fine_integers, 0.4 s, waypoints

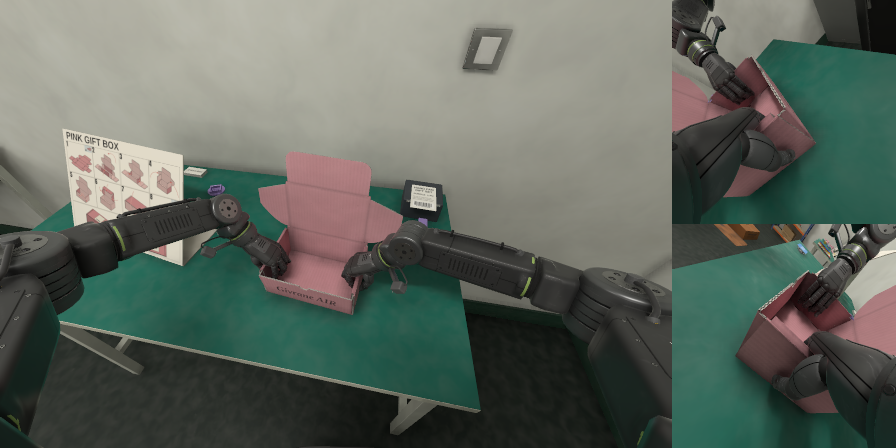R 479 -55 33, -1 -5 -100, 28 96 -5, 6, tips 15 35 102, 13 54 107, 4 54 102, -12 54 98, -31 61 95. L 516 174 34, 2 6 -100, 27 96 6, 6, tips 15 -38 103, 19 -56 108, 3 -57 105, -15 -57 102, -32 -76 91. Base. Camera 132 1 603, 70 0 -71, 0 -100 0
47939,-5517,3301,-4399,-31064,858,629,1548,3522,10249,1274,5446,10714,405,5376,10228,-1240,5434,9770,-3115,6089,9474,51589,17396,3406,4277,31001,908,578,1475,-3806,10318,1883,-5575,10761,326,-5714,10537,-1513,-5689,10209,-3205,-7592,9146,0,0,0

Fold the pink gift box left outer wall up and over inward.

48001,-5365,2758,-4419,-31039,855,0,1655,4422,9948,1262,5246,10734,426,5108,10162,-1362,5109,9873,-3118,6164,9474,51463,17041,2685,4307,31037,900,0,1574,-5076,9727,1878,-5002,10648,326,-5149,10433,-1415,-5236,10062,-3267,-7732,9140,-11,12,-2
